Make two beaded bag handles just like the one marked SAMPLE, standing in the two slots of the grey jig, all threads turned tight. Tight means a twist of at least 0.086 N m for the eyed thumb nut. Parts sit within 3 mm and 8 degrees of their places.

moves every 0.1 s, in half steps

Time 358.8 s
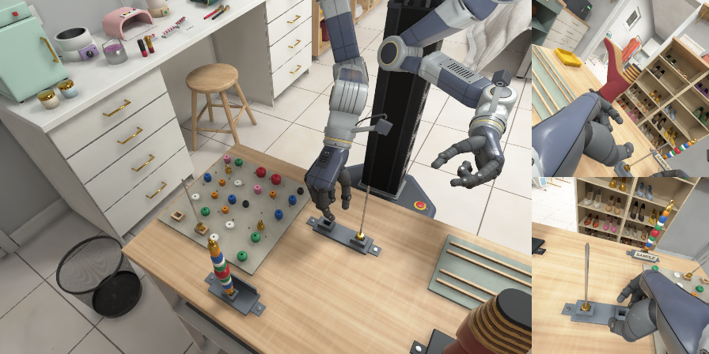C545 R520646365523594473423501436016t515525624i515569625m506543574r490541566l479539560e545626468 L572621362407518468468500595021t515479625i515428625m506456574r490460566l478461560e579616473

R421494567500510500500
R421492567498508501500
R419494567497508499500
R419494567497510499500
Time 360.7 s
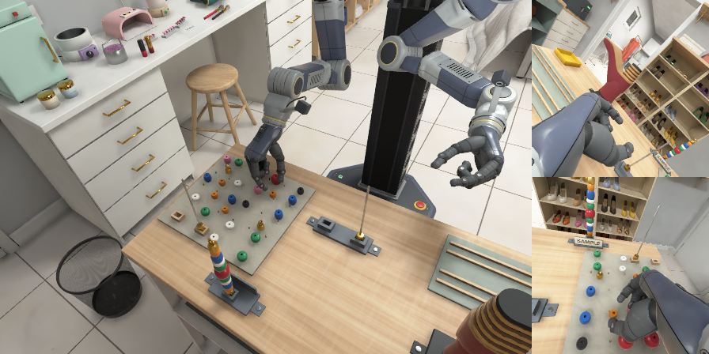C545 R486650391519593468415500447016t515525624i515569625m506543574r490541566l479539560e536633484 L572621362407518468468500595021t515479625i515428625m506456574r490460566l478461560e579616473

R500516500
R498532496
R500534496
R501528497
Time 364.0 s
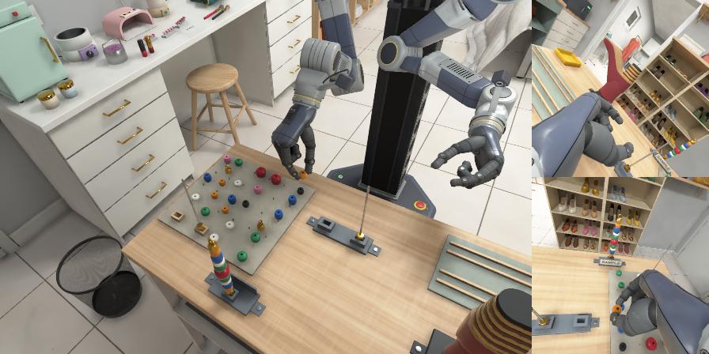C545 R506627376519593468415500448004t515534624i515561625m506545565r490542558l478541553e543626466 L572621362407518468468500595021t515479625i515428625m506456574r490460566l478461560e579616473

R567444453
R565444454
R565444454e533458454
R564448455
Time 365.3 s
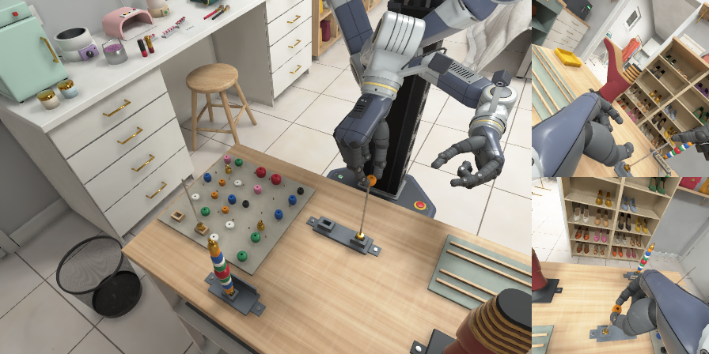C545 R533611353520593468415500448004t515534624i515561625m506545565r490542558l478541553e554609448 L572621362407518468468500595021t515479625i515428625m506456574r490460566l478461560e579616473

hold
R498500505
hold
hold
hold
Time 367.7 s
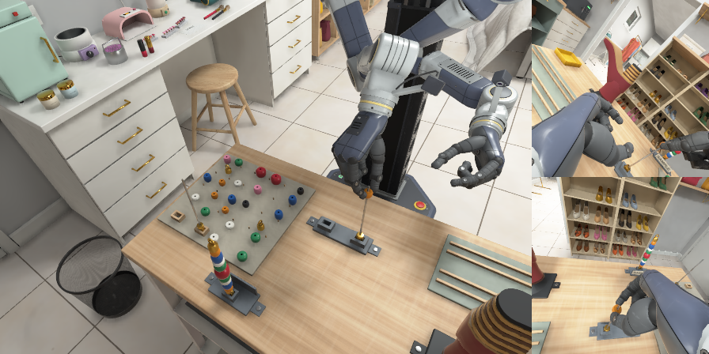C545 R533621354520593468415500448004t515534624i515561625m506545565r490542558l478541553e552614452 L572621362407518468468500595021t515479625i515428625m506456574r490460566l478461560e579616473

R501570502
R500576504
R500578504
R501576502
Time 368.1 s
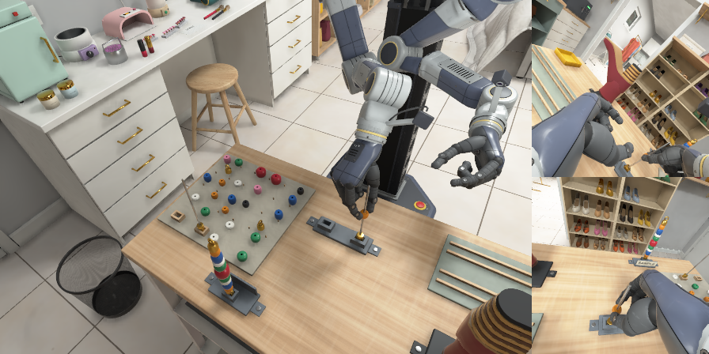C545 R533638354520593468415500447004t515534624i515561625m506545565r490542558l478541553e550619458 L572621362407518468468500595021t515479625i515428625m506456574r490460566l478461560e579616473

R501570502
R499552503
R499534503t500506499i501495499r500500499
R501514502t500502500i500498500
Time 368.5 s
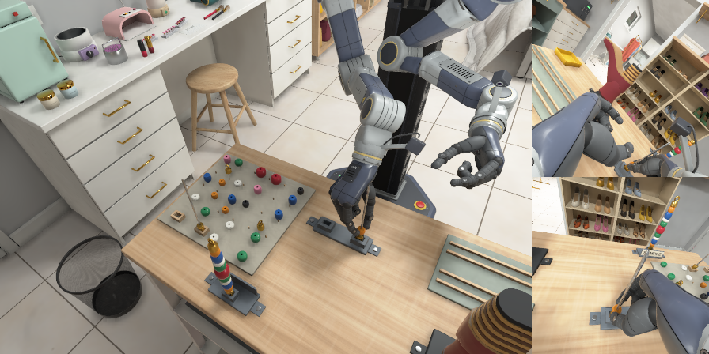C545 R533650354520593468415500447004t515534624i515562625m506545565r490542558l478541553e548622461 L572621362407518468468500595021t515479625i515428625m506456574r490460566l478461560e579616473

Rt500499500i500501500r500500501
Rt500498500i500502500r500500501
Rt500497499i500503499
R501500502t500496500i500504500
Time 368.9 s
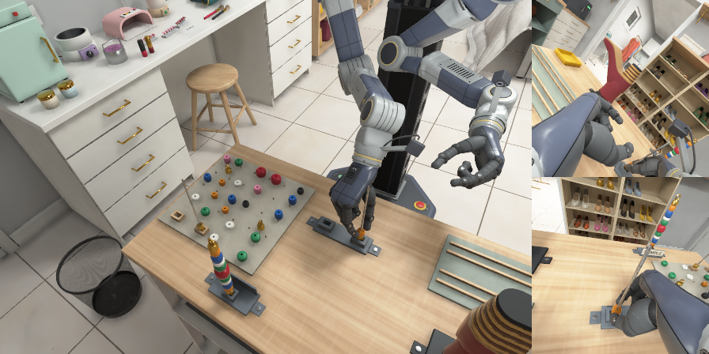C545 R533651354520593468415500448007t515532625i516564625m506545565r490542559l478541552e548622461 L572621362407518468468500595021t515479625i515428625m506456574r490460566l478461560e579616473

Rt500493500i500504500m500498503r500500502l500498502
Rm500499505r500500503l501498503
Rm500501504r500500504l501498503
Ri499501500m500501504l501499503
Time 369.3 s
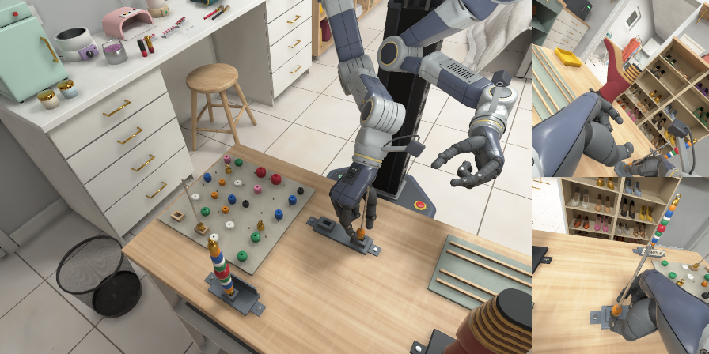C545 R533651354520593468415500448015t515526624i516568625m506544569r490542562l479539555e548622461 L572621362407518468468500595021t515479625i515428625m506456574r490460566l478461560e579616473

Rt500499500r500500502l500500502
Rr500500502l500500502
Rm500500502
Rl500500502
Rm500500502r500499501
R498496505
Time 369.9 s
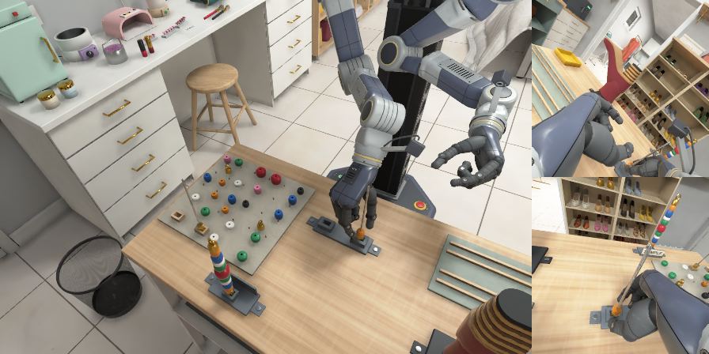C545 R533651354520593468415500448016t515525624i515569625m507544573r490541565l479539559e548622461 L572621362407518468468500595021t515479625i515428625m506456574r490460566l478461560e579616473

R489490520r500499501e505506511
R476482538t500498500i500502500
R457478548
R437480552500502500500
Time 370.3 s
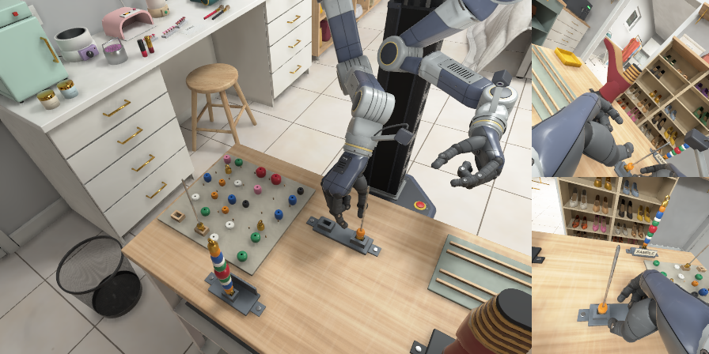C545 R527648360520593468415500448018t515524624i515570625m507544574r490540566l479539559e547625466 L572621362407518468468500595021t515479625i515428625m506456574r490460566l478461560e579616473

R419486546500504500500
R409490537502506499500
R403492533502506499500
R403492533500506500500
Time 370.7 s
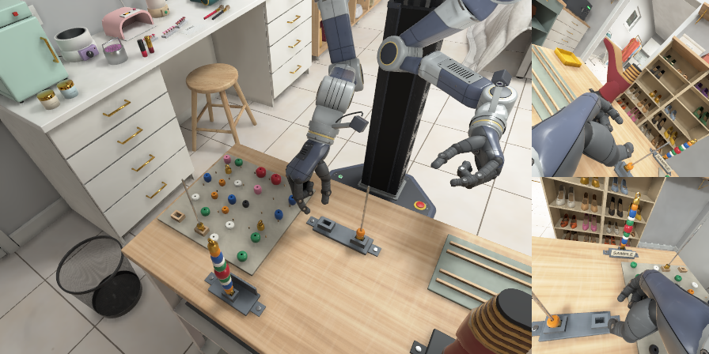C545 R508645369519593468413501451019t515523624i515571625m507544574r490540566l479539559e542628469 L572621362407518468468500595021t515479625i515428625m506456574r490460566l478461560e579616473

R408498535498508501500
R416504532
R447520519501504502500
R480532508
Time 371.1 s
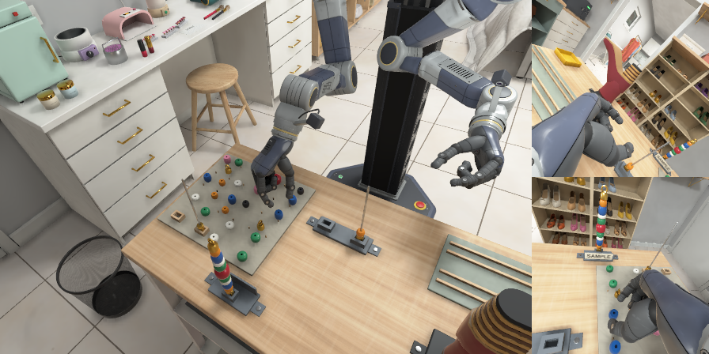C545 R490647374517593467411500455019t515523624i515571625m507544574r490540566l479539559e538628470 L572621362407518468468500595021t515479625i515428625m506456574r490460566l478461560e579616473

R497522503
R501506502
hold
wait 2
R503498501
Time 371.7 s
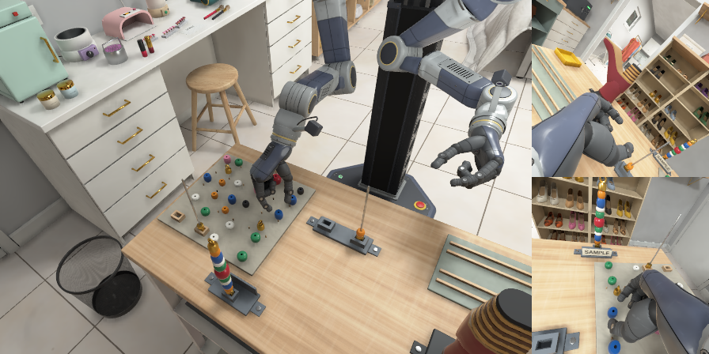C545 R489650375517593467411500455019t515523624i515571625m507544574r490540566l479539559e537629471 L572621362407518468468500595021t515479625i515428625m506456574r490460566l478461560e579616473

R504498500
hold
hold
R500498500
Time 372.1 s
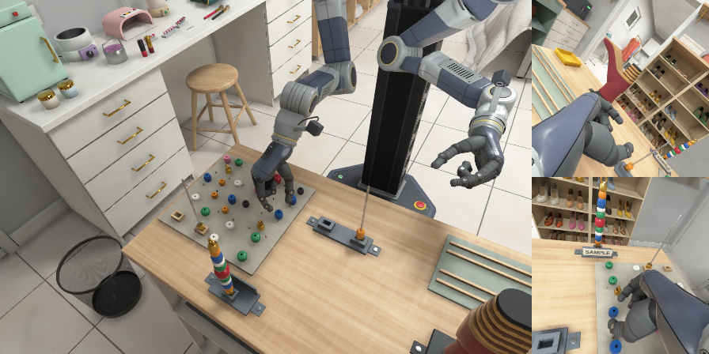C545 R490650374517593467411500455019t515523624i515571625m507544574r490540566l479539559e538629471 L572621362407518468468500595021t515479625i515428625m506456574r490460566l478461560e579616473

hold
R500502500
R499516498
R497528497
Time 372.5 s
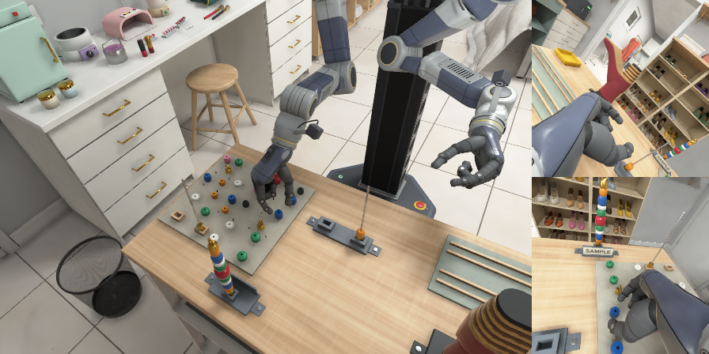C545 R490652374517593467411500455019t515523624i515571625m507544574r490540566l479539559e537629471 L572621362407518468468500595021t515479625i515428625m506456574r490460566l478461560e579616473

R497532497
R499530498
R501516502
hold
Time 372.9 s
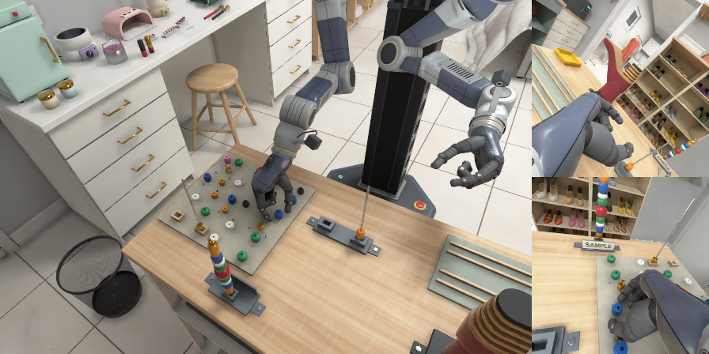C545 R489658373517593467411500455019t515523624i515571625m507544574r490540566l479539559e537630472 L572621362407518468468500595021t515479625i515428625m506456574r490460566l478461560e579616473

hold
Rt500505500i500496500
Rt500506500
Rt500506500i500495500
Rt500505500i500495500
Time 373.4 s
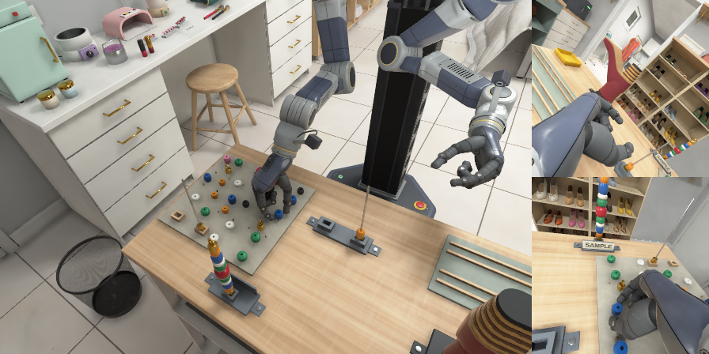C545 R489657373517593467411500455012t515528625i515567625m507544574r490540566l479539559e537630472 L572621362407518468468500595021t515479625i515428625m506456574r490460566l478461560e579616473

Rt500504500i500495500
Rt500504500i500495500
Rt500501500i500499500
Rt501505499i501495499
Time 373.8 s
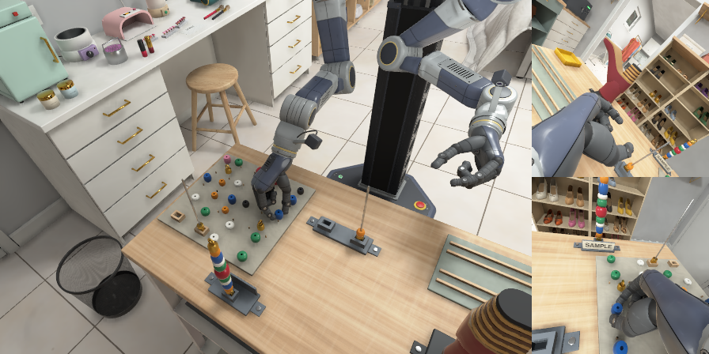C545 R489657373517593467411500455008t515531625i515563626m507544574r490540566l479539559e537630472 L572621362407518468468500595021t515479625i515428625m506456574r490460566l478461560e579616473

Rt501507498i501493498m500500497r500500497l501501498
hold
Rt500508498i501492498m500500497r500500497l501500497
Rm500500497r500500497l500500498
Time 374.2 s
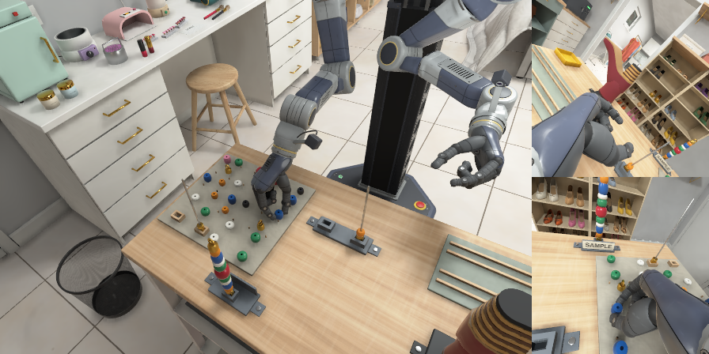C545 R489657373517593467411500455006t515532624i515563626m507544571r490540563l479539557e537630472 L572621362407518468468500595021t515479625i515428625m506456574r490460566l478461560e579616473

Rm500500497l500500498
R500496500t501508498m500500497r500500497l500500498
R500478500
R503454501m500500497r500501498l500501498
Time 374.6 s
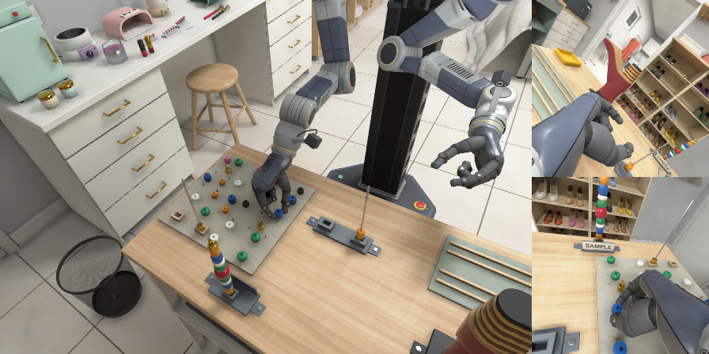C545 R489656373517593467411500455006t514532625i515562626m507544567r490540560l479539554e537629471 L572621362407518468468500595021t515479625i515428625m506456574r490460566l478461560e579616473

R514428497e511486474
R529414492500498500500e516482465
R549418487500496500500t502508498m500500499r499501499l500501499
R563428481500496500500
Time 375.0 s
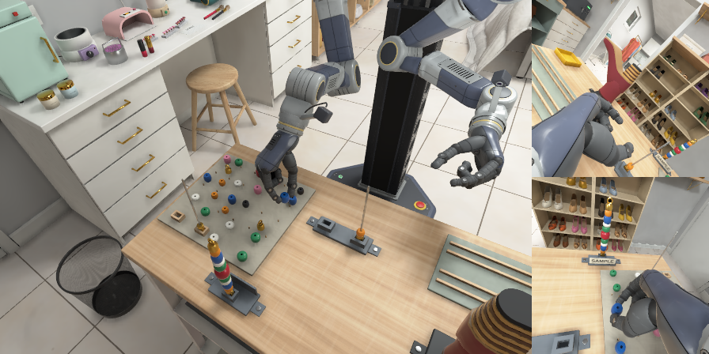C545 R495639371517593467411500454006t515532625i515562626m507544565r490541558l479541553e540626465 L572621362407518468468500595021t515479625i515428625m506456574r490460566l478461560e579616473

R573432477500496500500
R575432476502494499500
R573432477
R573434477500496500500
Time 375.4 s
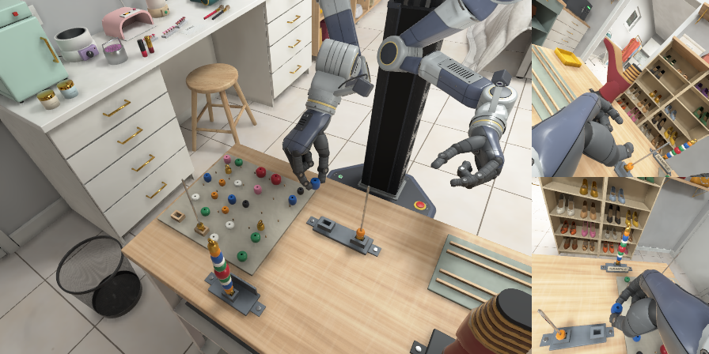C545 R512624366518593468413500451006t515532625i515562626m507544565r490542558l478541553e545621458 L572621362407518468468500595021t515479625i515428625m506456574r490460566l478461560e579616473

R573436477499494498500
R570438476499494498500
R563454468500496500500
R550474464
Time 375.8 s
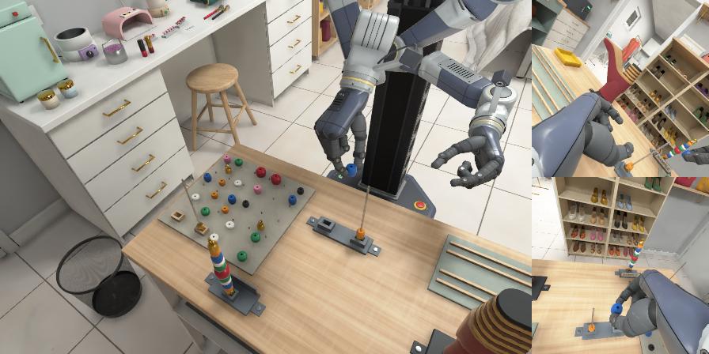C545 R527611360520593468415500448006t515532625i515562626m507544565r490542558l478541553e551613451 L572621362407518468468500595021t515479625i515428625m506456574r490460566l478461560e579616474

R536492466
R524502469
R512502482
hold
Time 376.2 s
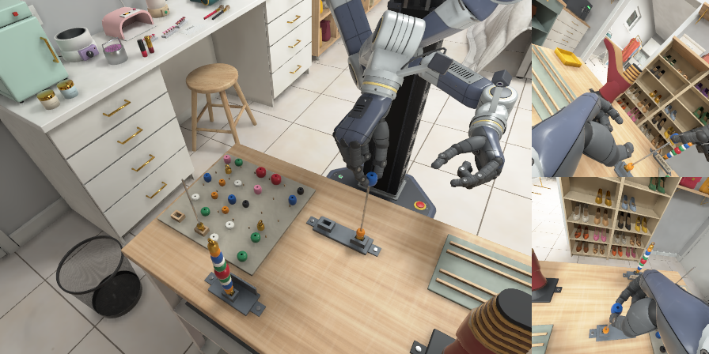C545 R533611353520593469415500448006t515532625i515562626m507544565r490542558l478541553e552609447 L572621362407518468468500595021t515479625i515428625m506456574r490460566l478461560e579616474

hold
hold
hold
R499500503
R497500503
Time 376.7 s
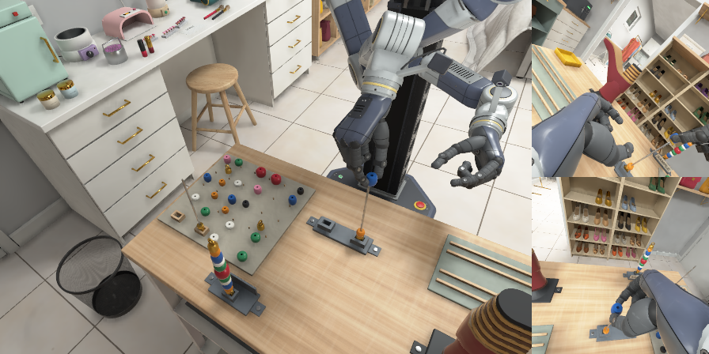C545 R533611353520593468415500448006t515532625i515562626m507544565r490542558l478541553e552609448 L572621362407518468468500595021t515479625i515428625m506456574r490460566l478461560e579616473

hold
hold
hold
R502502504
R502504504
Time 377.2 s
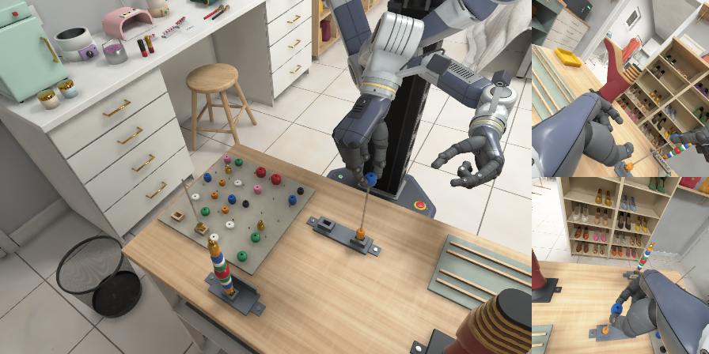C545 R533611354520593468415500448006t515532625i515562626m507544565r490542558l478541553e552610448 L572621362407518468468500595021t515479625i515428625m506456574r490460566l478461560e579616473

R499506503
R499506503
R499508503
R501510502
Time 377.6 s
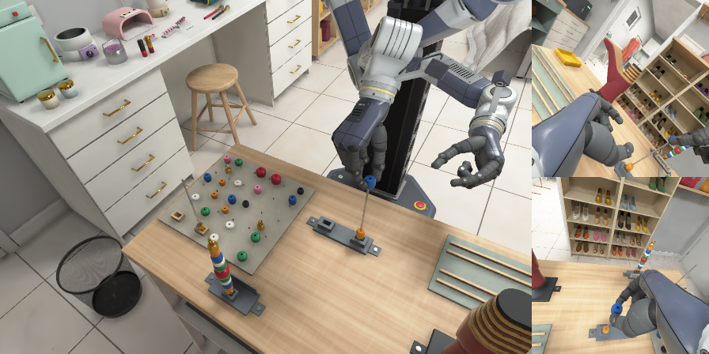C545 R533613354520593468415500448006t515532625i515562626m507544565r490542558l478541553e552611449 L572621362407518468468500595021t515479625i515428625m506456574r490460566l478461560e579616473

R501516502
R502520504
R502520504
R501516502
